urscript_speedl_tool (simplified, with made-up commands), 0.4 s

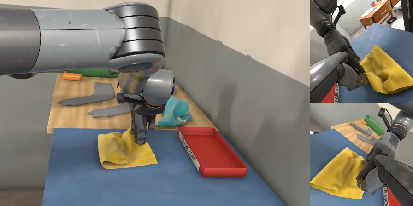R 0 428 998, 0 100 1, -15 -1 99, 0, tips 17 41 122, 24 53 125, 6 51 124, -13 41 60. L -16 428 1084, 0 100 -2, -21 2 98, 0, tips 19 -46 120, 25 -59 125, 6 -49 122, -14 -43 57. Camera 494, 3 30 95, 100 -10 0

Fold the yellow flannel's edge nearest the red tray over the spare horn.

right: speedl(in_tool([-0.043, -0.023, 0.003, 0.00, 0.00, 0.00]), a=5)
right: rq_move(151)
right: set_thumb([0.001, -0.064, 0.004])
right: set_index([0.005, 0.060, 0.002])
right: set_middle([0.000, 0.057, 0.001])
right: set_ring([0.000, -0.003, 0.016])
left: speedl(in_tool([-0.052, -0.010, 0.052, 0.29, 0.01, 0.00]), a=5)
left: rq_move(255)
left: set_thumb([0.000, 0.000, 0.000])
left: set_index([0.000, 0.000, 0.000])
left: set_middle([0.000, 0.000, 0.000])
left: set_ring([0.000, 0.000, 0.000])
